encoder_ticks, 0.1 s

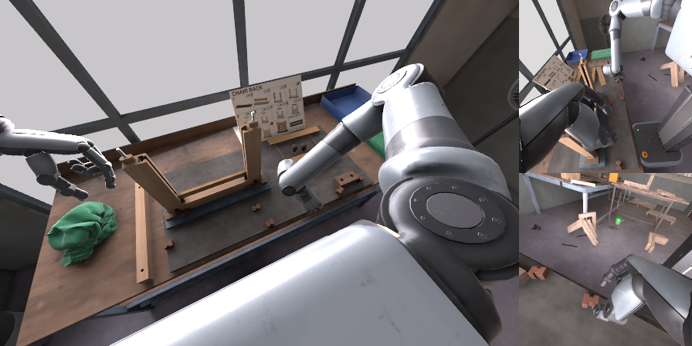R joints 76 64 -127 117 85 -69 -111, 319 -364 69, 14 -40 -91, -99 -10 -11, 21, tips 17 21 124, 26 71 125, 6 44 75, -13 40 67. L joints 86 96 -73 118 146 -75 -28, 411 201 442, -44 -5 -89, -27 96 8, 18, tips 17 -22 123, 26 -70 125, 6 -44 75, -13 -41 67. Torso joints 798. Base. Head -24 55. Camera 116 -29 742, 52 -23 -82, -41 -91 0
2907,2779,608,3375,3013,1259,787,21,17,21,124,26,71,125,6,44,75,-13,40,67,3025,3138,1214,3393,3708,1196,1731,18,17,-22,123,26,-70,125,6,-44,75,-13,-41,67,798,0,0,2048,1776,2674

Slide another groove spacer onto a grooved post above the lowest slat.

2886,2758,611,3346,3008,1271,784,21,17,21,124,26,71,125,6,44,76,-13,39,67,3025,3138,1214,3392,3708,1196,1730,18,17,-22,123,25,-69,125,6,-44,75,-13,-41,66,798,0,0,2048,1776,2674
